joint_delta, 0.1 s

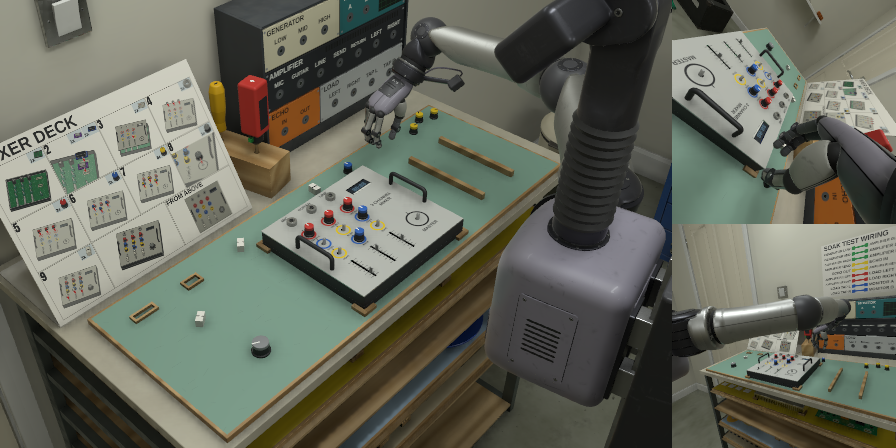R joints 99 68 74 60 -45 -77 -86, 516 -384 120, 6 2 -100, 33 94 4, 26, tips 12 20 105, 20 58 105, 5 59 105, -8 34 55. Torso joints 728. Base. Camera -101 745 970, 42 -65 -64, -84 -54 0

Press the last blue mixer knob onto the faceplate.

R503502500508497503505499t501500500i500500500m500500500r500500499 B512456500
